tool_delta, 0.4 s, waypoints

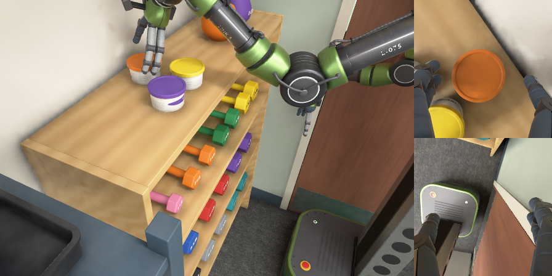R 465 868 1103, -2 100 0, 10 0 99, 126, tips 0 -75 146, 12 74 147, -12 74 147. L -153 352 721, -38 93 -3, -37 -13 92, 122, tips 0 70 145, 12 -69 147, -12 -69 147. Camera 1672, 2 66 75, 100 -2 0

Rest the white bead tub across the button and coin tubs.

R500500500500500500500 L487498530499500500499t500500500i500500500m500500500
